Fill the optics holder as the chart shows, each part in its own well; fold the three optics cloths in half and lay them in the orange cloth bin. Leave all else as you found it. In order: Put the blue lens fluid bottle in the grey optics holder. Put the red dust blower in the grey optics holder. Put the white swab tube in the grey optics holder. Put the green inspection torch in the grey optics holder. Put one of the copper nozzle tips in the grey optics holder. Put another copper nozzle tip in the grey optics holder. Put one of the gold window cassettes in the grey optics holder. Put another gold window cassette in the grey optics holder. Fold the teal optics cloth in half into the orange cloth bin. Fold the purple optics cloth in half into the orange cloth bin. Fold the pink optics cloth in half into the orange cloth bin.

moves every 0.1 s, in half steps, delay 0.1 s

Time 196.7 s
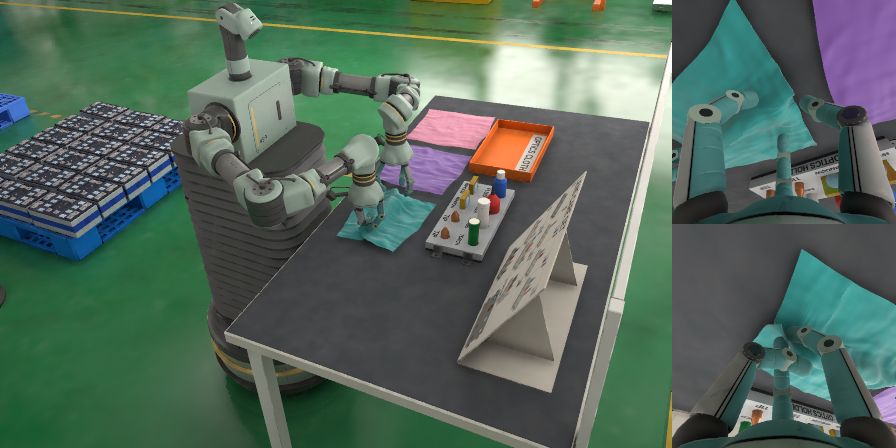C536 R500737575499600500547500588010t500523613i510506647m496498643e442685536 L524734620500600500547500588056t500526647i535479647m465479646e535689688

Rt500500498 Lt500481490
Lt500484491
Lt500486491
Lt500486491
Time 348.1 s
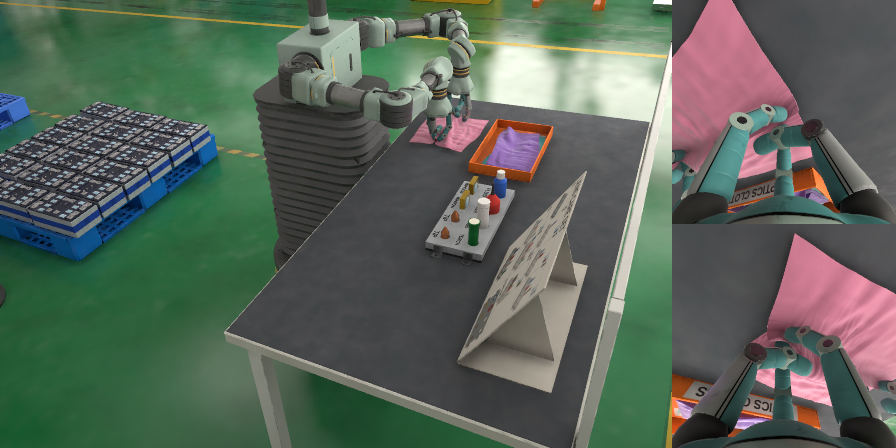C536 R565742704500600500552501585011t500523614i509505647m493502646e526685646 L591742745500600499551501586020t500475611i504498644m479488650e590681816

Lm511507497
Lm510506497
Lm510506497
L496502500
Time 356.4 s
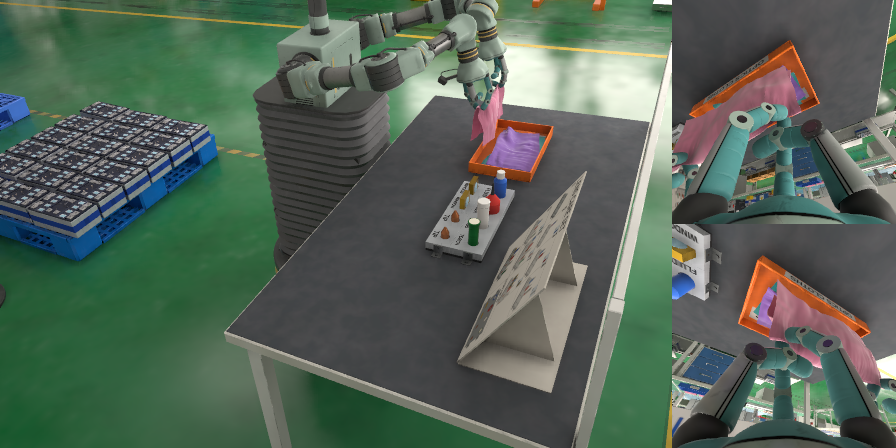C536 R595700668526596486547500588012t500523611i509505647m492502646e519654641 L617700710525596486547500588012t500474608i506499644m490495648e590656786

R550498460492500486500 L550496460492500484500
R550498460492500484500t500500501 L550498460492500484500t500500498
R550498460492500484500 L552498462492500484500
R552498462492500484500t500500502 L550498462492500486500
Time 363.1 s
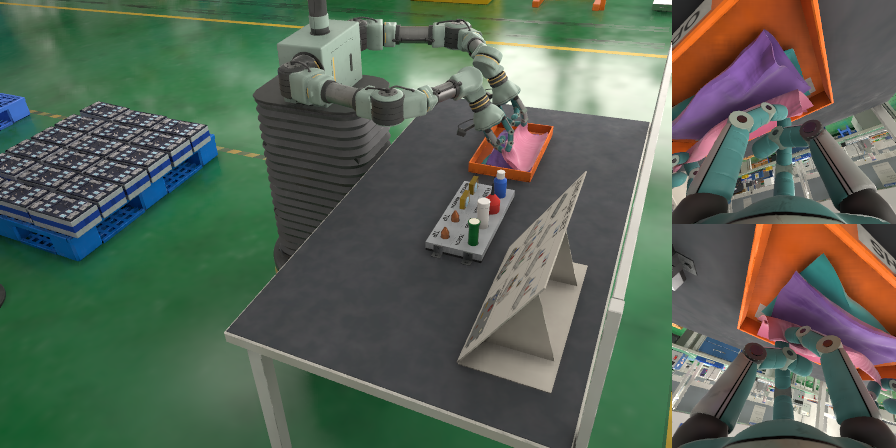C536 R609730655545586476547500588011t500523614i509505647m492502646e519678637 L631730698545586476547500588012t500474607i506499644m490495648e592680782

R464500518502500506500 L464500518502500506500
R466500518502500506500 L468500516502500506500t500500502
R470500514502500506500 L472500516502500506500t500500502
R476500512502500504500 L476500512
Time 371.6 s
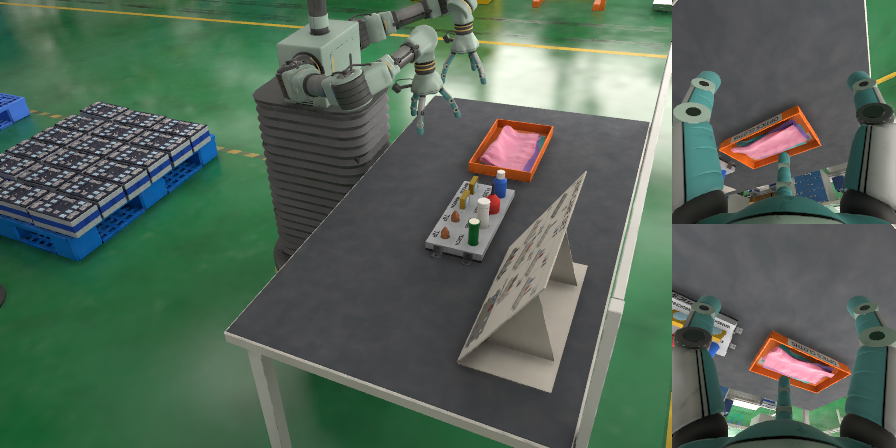C536 R552702662508600496547500588142t500418647i571541646m429541647e495656620 L594702741507600496547500588142t500582647i571459647m428459646e588657812

R468490502504500506500 L482488524504500506500
R478492502 L488492516
hold
R492496500500500502500 L494496504
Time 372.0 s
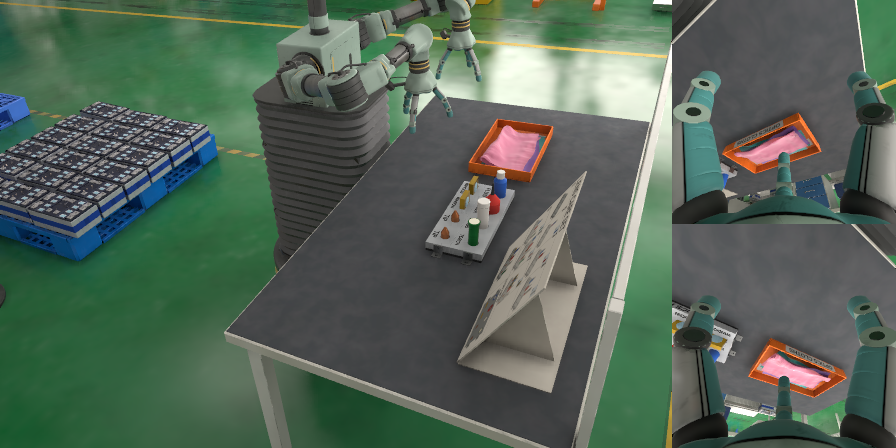C536 R548702663505600498547500588142t500418647i571541646m429541647e492656619 L591701744505600498547500588142t500582647i571459647m428459646e588656814

R496496500
hold
hold
hold
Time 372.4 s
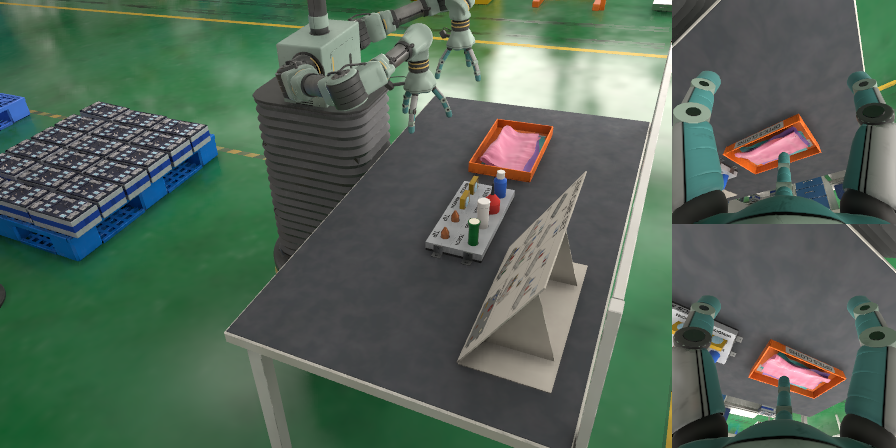C536 R547701663505600497547500588142t500418647i571541646m429541647e493655619 L591701744505600498547500588142t500582647i571459647m428459646e588656814

hold
hold
hold
hold
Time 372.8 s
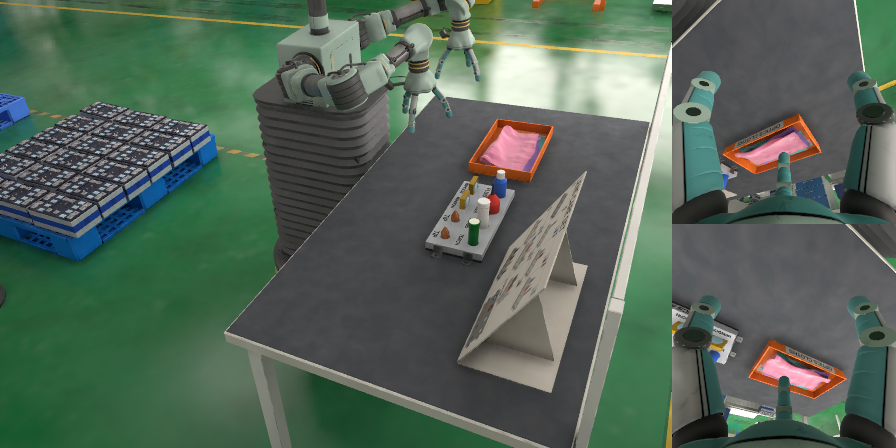C536 R547701663505600497547500588142t500418647i571541646m429541647e493655619 L591701744505600498547500588142t500582647i571459647m428459646e588656814

hold
hold
hold
hold
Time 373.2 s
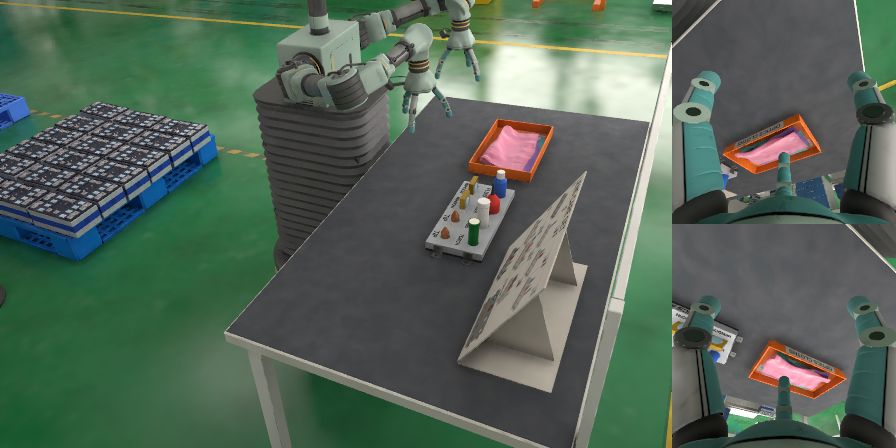C536 R547701663505600497547500588142t500418647i571541646m429541647e493655619 L591701744505600498547500588142t500582647i571459647m428459646e588656814

done
